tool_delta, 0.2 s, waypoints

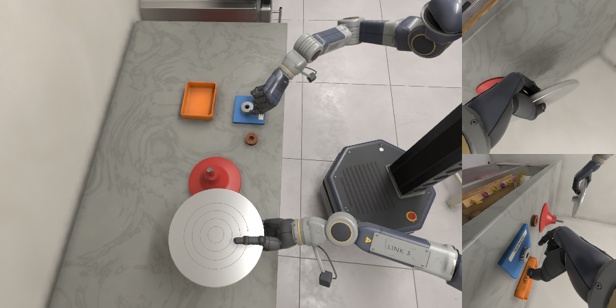R 7 852 554, -81 58 8, -10 0 -99, 39, tips 15 9 124, 15 84 126, 6 43 74, -10 40 66, -21 39 59. L -42 728 88, -96 -29 -2, 29 -96 0, 9, tips 15 -36 123, 20 -59 125, 4 -60 125, -12 -59 121, -27 -57 109. Base. Camera 1757, -7 92 39, 100 8 0

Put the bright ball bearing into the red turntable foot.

R510500518500500500499t500502500i500498500m500500500r500500499l500500500 L500502501499500500491t500489497i500513495m500505498r500505498l499501500 B500500500
